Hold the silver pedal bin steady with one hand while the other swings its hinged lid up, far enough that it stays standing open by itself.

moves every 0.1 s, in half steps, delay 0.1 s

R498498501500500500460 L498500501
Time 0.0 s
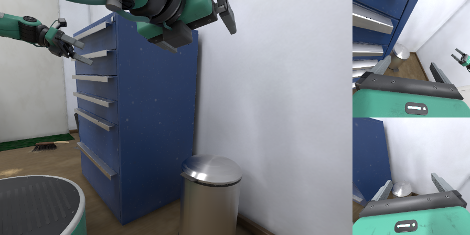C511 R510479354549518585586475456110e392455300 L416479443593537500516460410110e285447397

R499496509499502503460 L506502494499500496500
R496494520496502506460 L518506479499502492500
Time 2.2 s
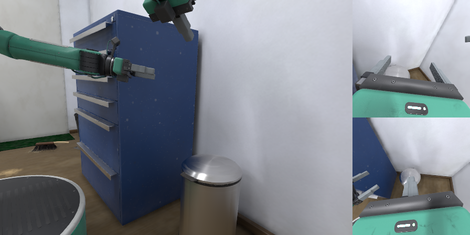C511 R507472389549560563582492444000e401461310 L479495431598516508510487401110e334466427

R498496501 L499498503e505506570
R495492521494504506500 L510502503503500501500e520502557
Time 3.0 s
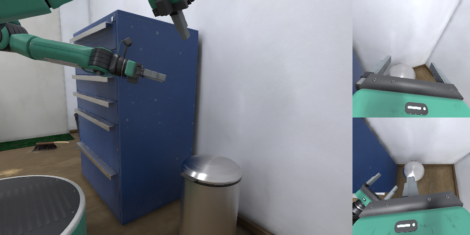C511 R504468407542577548577498436000e405468344 L488499434596525514515495401110e345466441

R492488537491506512500e517494566 L519508506506498511500
R495492521494504506500 L510504503505498507500
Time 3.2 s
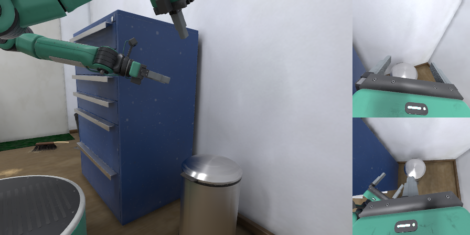C511 R503467412539581544575499434000e406467357 L491500435594529515517498401110e349465442

R496496508
L497500499
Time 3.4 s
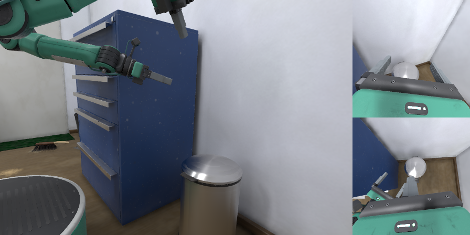C511 R503467414538583541574500433000e407467361 L492501435594531517518500402110e351465443

R497498499500500500500
hold
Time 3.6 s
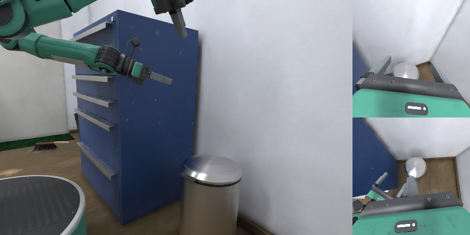C511 R503467413538583541574500433000e407467361 L492501435594531517518500402110e351465443

hold
hold
L498496501
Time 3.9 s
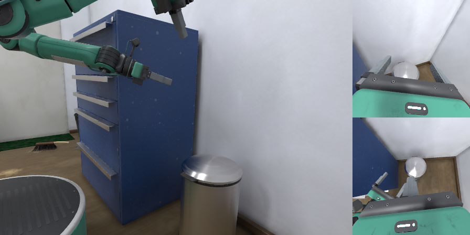C511 R503467414537583541574500433000e407467361 L492501435594531517518500402110e351465443

R496496499 L498494501
hold
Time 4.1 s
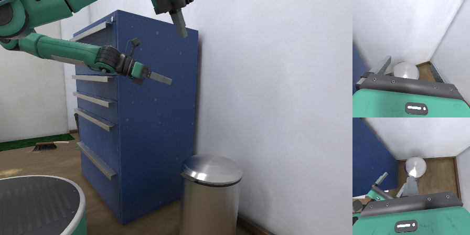C511 R503467413537583541574500433000e407467361 L492501435594531517518500402110e351465443

hold
hold
R498502501 L497500499
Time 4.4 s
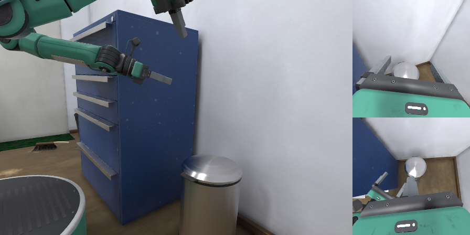C511 R503466413538583541574500433000e407467361 L492500435594531517518500402110e351465443

R498508501e503512501 L497508499e499512498
R498518501e504524501 L497520499e500524500
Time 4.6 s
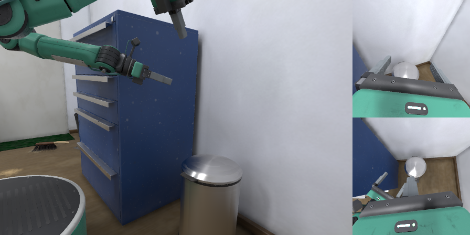C511 R503467414537583541574500433000e407467361 L492501435594531517518500402110e351465443

R497528499e504534501 L498530501e501534502
R498536501e503538501 L498536501e502538499
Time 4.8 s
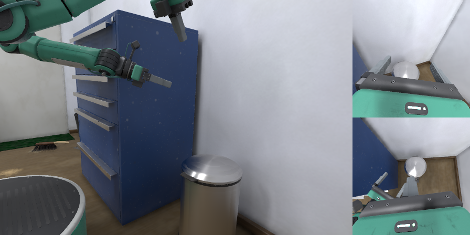C511 R503470414537583541574500433000e407469361 L492504435594531517518500402110e351467443

R498546501e498542501 L498544501e503540497
R497550499e496542499 L497550499e502540495
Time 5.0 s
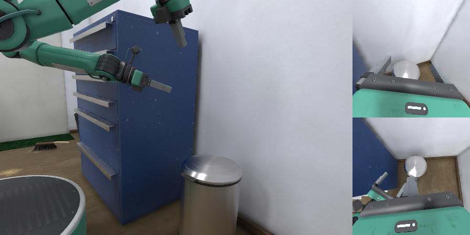C511 R503474414537583541574500433000e407474361 L492509435594531517518500402110e351471443

R497548499e497542499 L497548499e502542495
R498540501e501542502 L500542500e501540497
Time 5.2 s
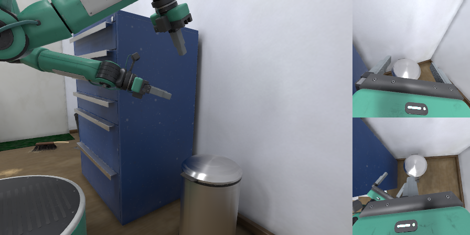C511 R503482413537583541574500433000e406480361 L492516435594531517518500402110e351478442

R498540501e503542501 L500540500e502542499
R497540499e503542501 L498538501e503542501
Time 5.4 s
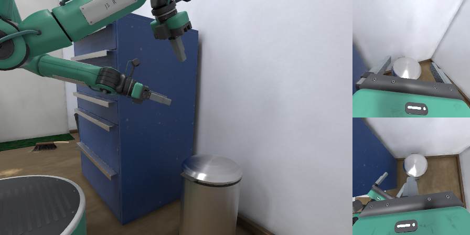C511 R503485414538583541574500433000e406483361 L492519435594531517517500402110e351480442

R497538499e503542501 L498536501e501542502
R498538501e503542501 L498540501e501542502
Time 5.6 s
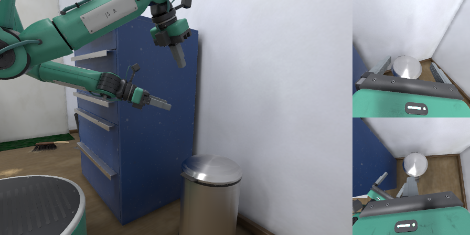C511 R503491413537583541574500433000e406490361 L492524435594531517518500402110e351487442

R498540501e503542501 L498542501e502542499
R498538501e503542501 L498538501e501542502
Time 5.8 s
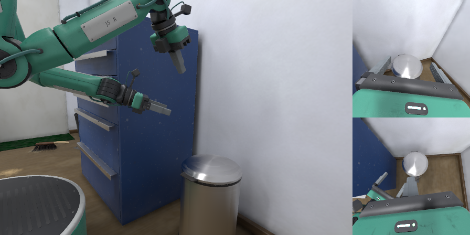C511 R503494414537583541574500433000e407492361 L492528435594531517518500402110e351490442

R497540499e503542501 L497538499e501542502
R497540499e501542502 L498540501e503542501
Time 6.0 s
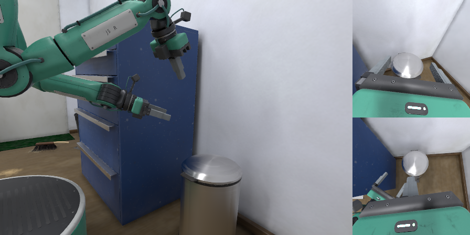C511 R503500414538583541574500433000e407499361 L492533435594531517518500402110e351496442

R497542499e501542502 L498542501e502542499
R498540501e503542501 L500542500e502542499
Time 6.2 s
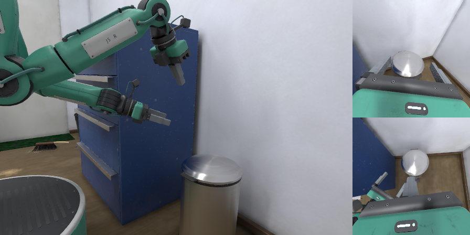C511 R503504413537583541574500433000e406503361 L492538435594531517518500402110e351501442

R498538501e503542501 L499540498e503542501
R498538501e503542501 L498538501e503542501
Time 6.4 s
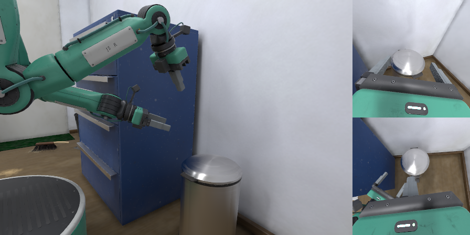C511 R503509413537583541574500433000e406508361 L492543435594531517518500402110e351506442

R498540501e503542501 L498538501e500542500
R498540501e502542499 L498540501e502542499
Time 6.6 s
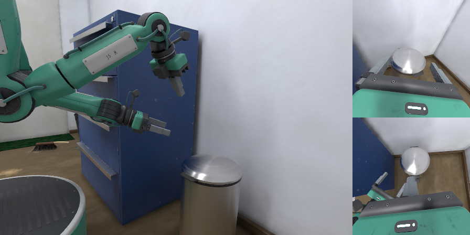C511 R503514414537583541574500433000e407512361 L492547435594531517518500402110e351510442

R499538498e503540501 L499538498e503540501
R497536499e503540501 L498538501e501540502
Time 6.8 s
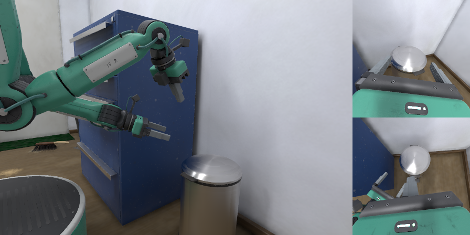C511 R503518413537583541574500433000e407517361 L492552435594531517518500402110e351515442

R498532501e505540502 L498532501e499542504
R498526501e508540504 L498524501e500540506
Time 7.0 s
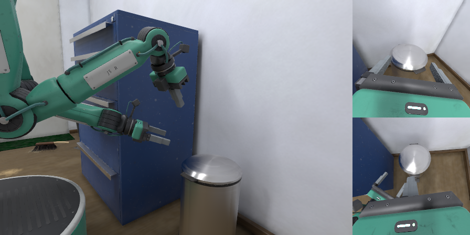C511 R503521413537583541574500433000e407519361 L492555436594531517518500402110e351517442

R500514500e507526502 L499514498e502526506
hold
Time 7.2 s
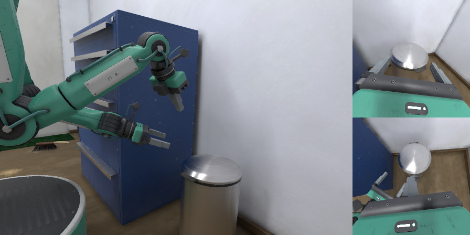C511 R503524413537583541574500433000e407523361 L492558435594531517518500402110e351521443

hold
R497500499 L498500501
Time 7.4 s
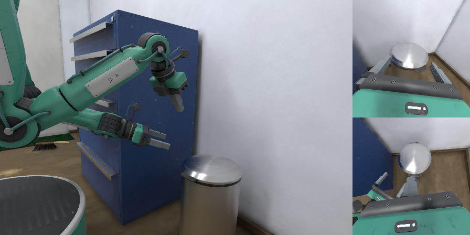C511 R503524414538583541574500433000e408525361 L492558435594531517518500402110e351522443

hold
R498500501
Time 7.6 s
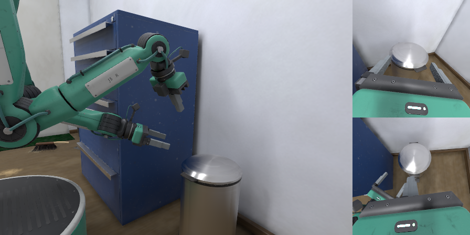C511 R503524413537583541574500433000e408524361 L492558435594531517518500402110e351522443

hold
R498504501e501506502 L498504501e500506500
R498514501e501516502 L498514501e500516500
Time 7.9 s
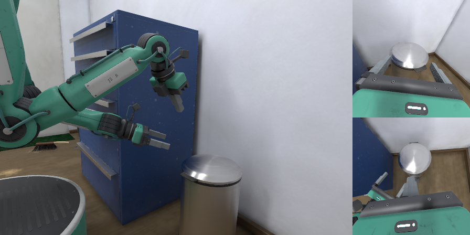C511 R503524414537583541574500433000e407524361 L492558435594531517518500402110e351522443

R498524501e503526501 L498524501e502526499
R498532501e503536501 L500532500e502534499
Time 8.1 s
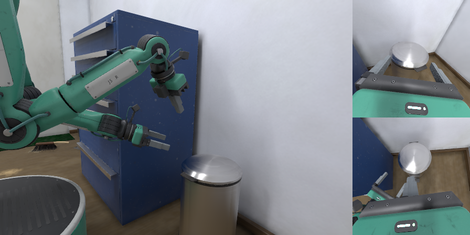C511 R503526414537583541574500433000e407527361 L492560435594531517518500402110e351525443

R499542498e500542500 L499542498e502540499
R499550498e497544499 L500550500e502542495
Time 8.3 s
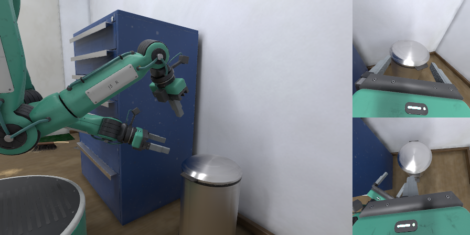C511 R503529414537583541574500433000e407530361 L492563435594531517518500402110e351527443

R498550501e496542499 L498550501e502542495
R498544501e498542501 L497544499e501542497
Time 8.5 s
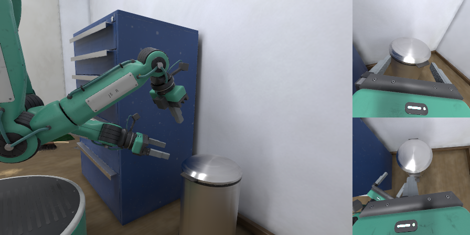C511 R503535413537583541574500433000e407534361 L492569435594531517518500402110e351532442

R498538501e500542500 L498540501e500542500
R497538499e502542499 L500540500e502542499
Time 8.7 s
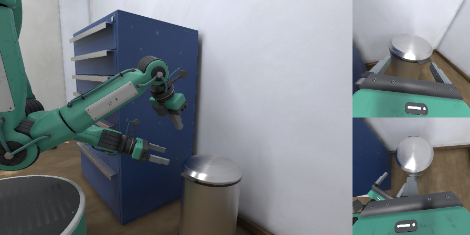C511 R503540414537583541574500433000e407539361 L492574435594531517518500402110e351537442

R497540499e500542500 L500540500e502542499
R500542500e500542500 L500540500e502542499
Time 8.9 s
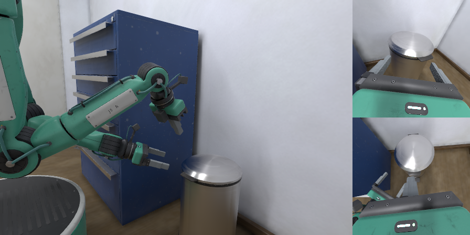C511 R503546413537583541574500433000e407546361 L492580435594531517517500402110e351543442

R498540501e503542501 L498538501e501542502
R498538501e503542501 L498540501e501542502
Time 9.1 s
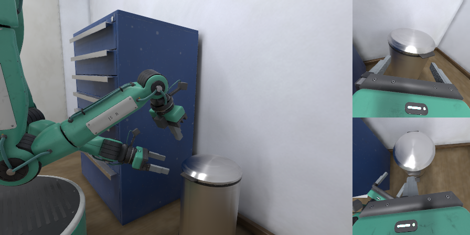C511 R503549413538583541574500433000e407548361 L492583435594531517518500402110e351546442

R498540501e501542502 L498540501e502542499
R500538500e503542501 L500538500e500542500
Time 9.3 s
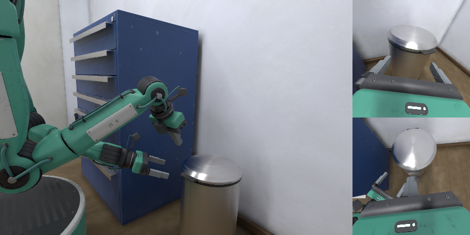C511 R503555414538583541574500433000e407555361 L492589435594531517518500402110e351553442

R499538498e503542501 L500538500e501542502
R499540498e502542499 L500540500e501542502
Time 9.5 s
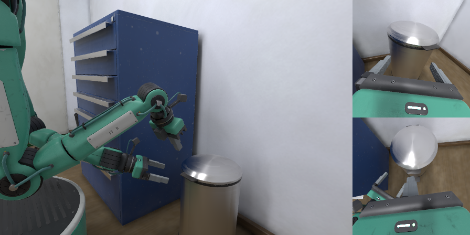C511 R503559414538583541574500433000e407559361 L492593435594531517518500402110e351557442

R498540501e500542500 L498540501e500542500
R498542501e500542500 L497542499e500542500
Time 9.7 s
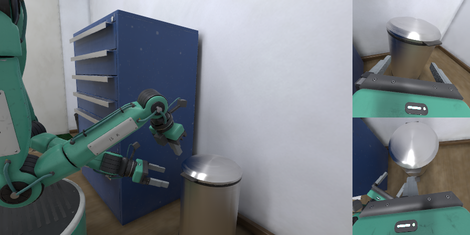C511 R503564413537583541574500433000e407564361 L492598435594531517518500402110e351562442

R498542501e500542500 L499542498e502542499
R498540501e501542502 L500540500e502542499
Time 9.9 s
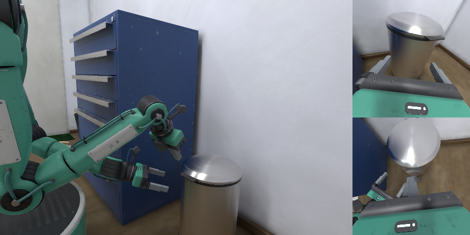C511 R503567413538583541574500433000e407566361 L492601435594531517518500402110e351564442

R498540501e501542502 L500540500e500542500
R500538500e503542501 L498540501e501542502
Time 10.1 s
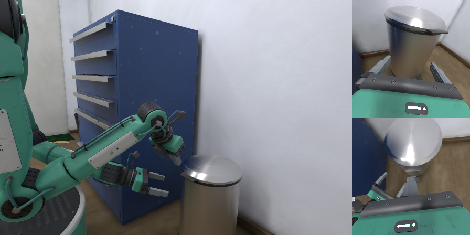C511 R503573414537583541574500433000e407573361 L492607435594531517518500402110e351571442

R499536498e504540501 L498536501e501540502
R499528498e507540502 L500528500e500540506
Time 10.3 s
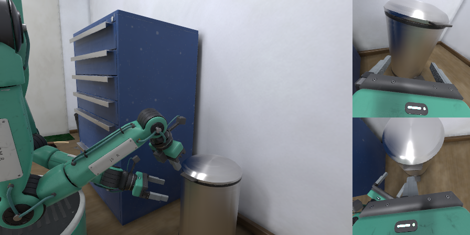C511 R503577414537583541574500433000e407575361 L492611435594531517518500402110e351573442

R498520501e507532502 L500518500e500534506
Re505518502 L500508500e499518504
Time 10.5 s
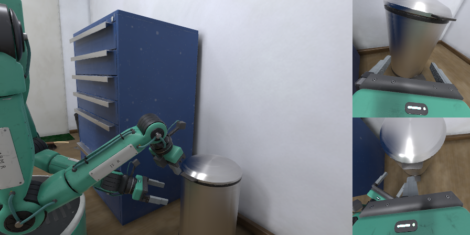C511 R503580413537583541574500433000e407580361 L492614435594531517518500402110e351578443

Le500504500
hold
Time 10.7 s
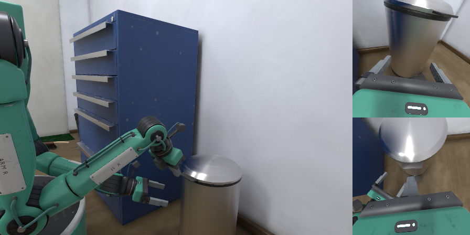C511 R503581414537583541574500433000e408582361 L492615435594531517518500402110e351580443

hold
hold
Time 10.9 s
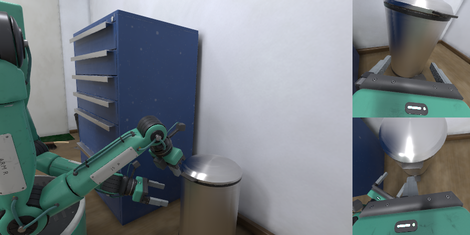C511 R503581414538583541574500433000e408582361 L492615435594531517518500402110e351580443

hold
Le503498516
Le513494542
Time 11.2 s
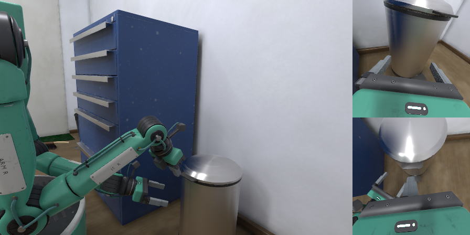C511 R503581414537583541574500433000e408582361 L492615435594531517518500402110e351580443

Le519492559
Le522488562
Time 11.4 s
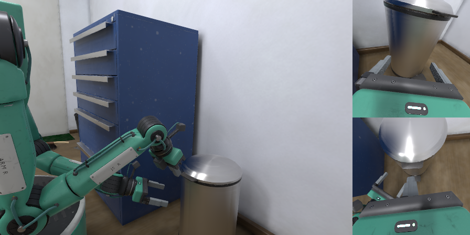C511 R503581414537583541574500433000e408582361 L492615435594531517518500402110e352579447

Le526484561
R500500500 Le529482558
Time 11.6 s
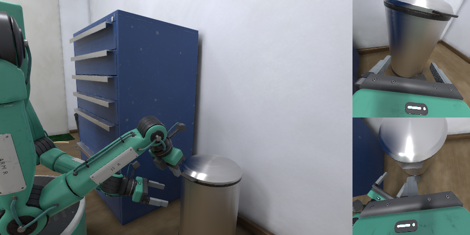C511 R503581414537583541574500433000e408582361 L492615435594531517518500402110e355577457

R501512504 L511504502e532484537
R505528507 L527510505e537486508
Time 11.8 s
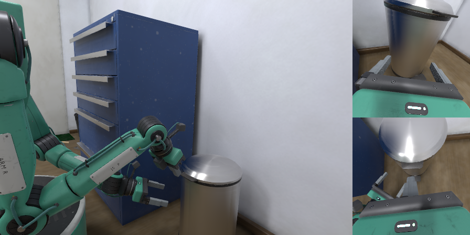C511 R503582414538583541574500433000e407582361 L492615435594531517518500402110e359576461

R515546518 L547516507e548484485
R527558529 L563520510e563478474
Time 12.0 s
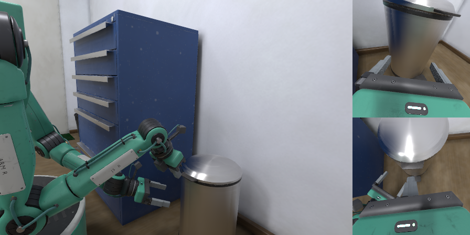C511 R504586415538583541574500433000e407582361 L496617436594531517518500402110e364574460

R528556531 L561520511e565474473
R524544526 L549516508e560472483
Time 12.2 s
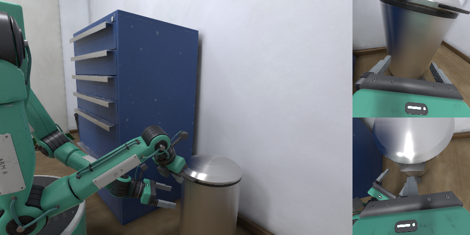C511 R506591417537583541574500433000e407582362 L501619437594531517518500402110e367573459

R517528519 L535510505e549474494
R510516511 L522506503e534480501
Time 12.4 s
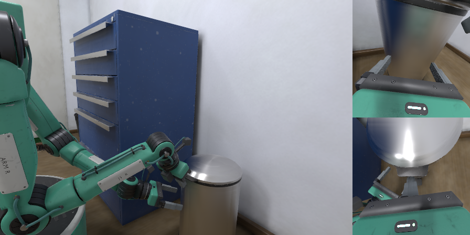C511 R509596420537583541574500433000e408582362 L507621438594531517518500402110e374570457

R505508507 L512502504e522486503
R503504503 L507500502e517488505
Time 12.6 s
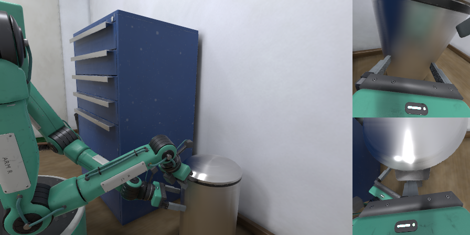C511 R510598422537583541574500433000e409582363 L510622439594531517518500402110e378567457

L504498499
R500500500501500502500
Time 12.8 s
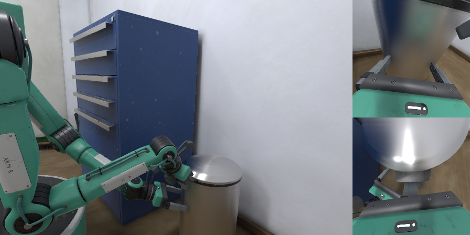C511 R511599422537583541574500433000e410582363 L511622439594531517518500402110e379566457

hold
hold
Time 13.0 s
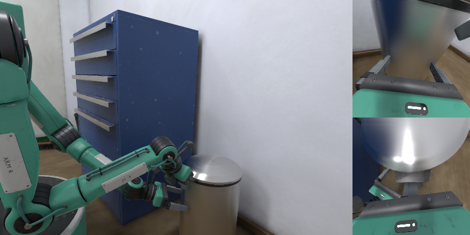C511 R511599422537583542574500433000e410582363 L511622439594531517518500402110e380566457

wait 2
L501498502
hold
L503496501499500498500
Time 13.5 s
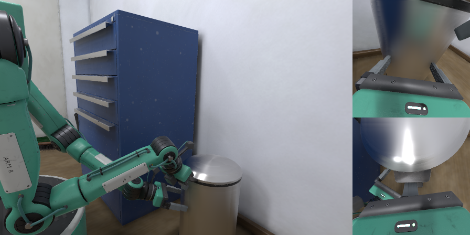C511 R511599422537583542574501433000e410582363 L511622439594531517517500402110e380566457

hold
L501498502
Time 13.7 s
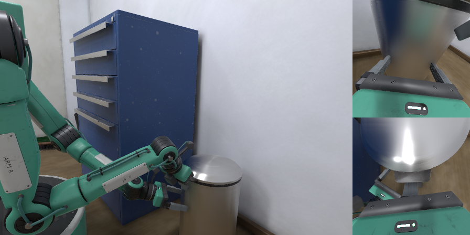C511 R511599422537583542574501433000e410582363 L511622439594531516517500401110e380566457

hold
hold
hold
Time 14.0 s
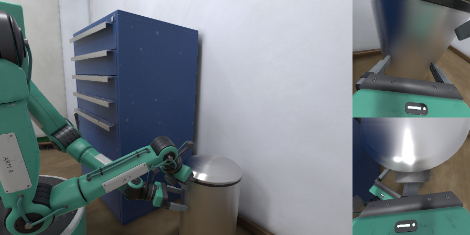C511 R511599422537583542574501433000e410582363 L511622439594531516517500401110e380566457

R498486501
R498472501 L503496501
